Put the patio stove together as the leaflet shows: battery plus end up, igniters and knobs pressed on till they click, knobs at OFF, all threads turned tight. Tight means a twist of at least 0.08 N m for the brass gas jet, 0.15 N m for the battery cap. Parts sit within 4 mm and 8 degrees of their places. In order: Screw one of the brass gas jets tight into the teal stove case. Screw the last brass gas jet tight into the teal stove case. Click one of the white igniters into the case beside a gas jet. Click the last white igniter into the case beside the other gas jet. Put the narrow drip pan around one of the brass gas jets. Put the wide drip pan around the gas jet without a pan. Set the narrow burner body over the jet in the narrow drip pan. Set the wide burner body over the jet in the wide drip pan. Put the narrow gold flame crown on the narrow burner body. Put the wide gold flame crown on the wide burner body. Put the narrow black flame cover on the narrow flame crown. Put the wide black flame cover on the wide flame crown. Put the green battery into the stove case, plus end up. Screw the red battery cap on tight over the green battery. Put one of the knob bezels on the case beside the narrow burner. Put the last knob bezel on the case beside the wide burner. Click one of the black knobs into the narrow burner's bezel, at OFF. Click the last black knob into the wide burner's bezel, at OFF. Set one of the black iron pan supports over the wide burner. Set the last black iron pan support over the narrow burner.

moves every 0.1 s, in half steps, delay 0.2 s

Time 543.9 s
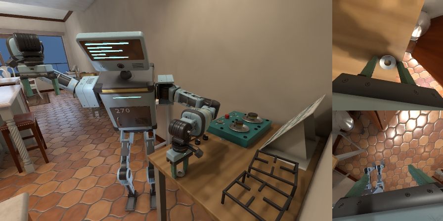C520 R364535415500600500400500496110e314507467 L515618378499600500422499437057e562566440

L500500500500500500460
L500500500500500500490
L500500500500500500490
L500500500500500500490
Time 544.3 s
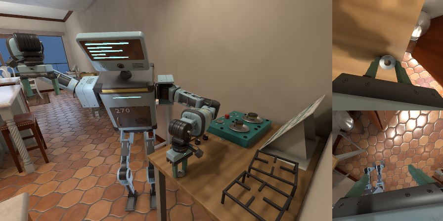C520 R364535415500600500400500496110e314507467 L515618378499600500422499437042e562566440

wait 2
B499500505
B499500519
B498501537
B498501547
L502500500 B498501544
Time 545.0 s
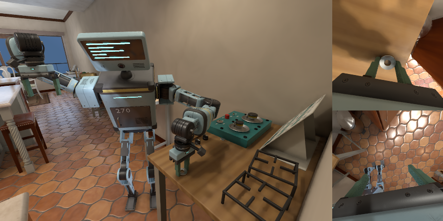C520 R368535413500600500400500492110e315507464 L520618381499600500425500434042e564566443

B498500531
hold
hold
hold
